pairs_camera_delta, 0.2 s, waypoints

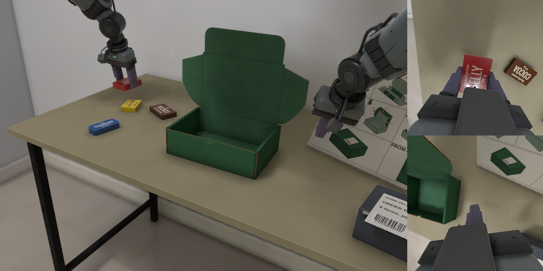R 276 -13 883, -11 53 84, 96 28 -5, 0. L -271 -189 1328, 10 80 59, 81 28 -51, 57. Base. Camera 522, 2 -89 -45

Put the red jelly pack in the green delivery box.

R: position x=+0 y=+0 z=+0 grip=+1 | L: position x=+18 y=+17 z=-50 rotation rx=+0.0 ry=-0.5 rz=-0.4 grip=-2 | base forward=+0 left=+0 turn_left=+0.0
